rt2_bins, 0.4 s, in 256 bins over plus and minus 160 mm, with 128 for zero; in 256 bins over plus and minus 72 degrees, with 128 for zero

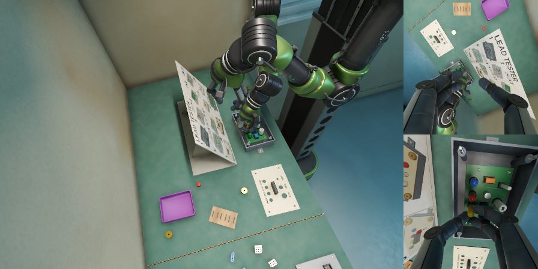R 294 74 65, 0 7 -100, -100 -5 -1, 2, tips 0 -10 145, 12 12 146, -12 6 145. L 422 129 377, 0 0 -100, 71 -71 0, 28, tips 0 23 145, 12 -22 147, -12 -22 147. Base. Camera 615 533 926, -12 -51 -85, -92 38 -9

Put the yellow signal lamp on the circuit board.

0 127 129 124 129 127 128 255 128 128 128 128 128 128 128 128 128 128 128 128 128 128 128 198 128 128 128 128 128 128 128 128 128 128 128 128
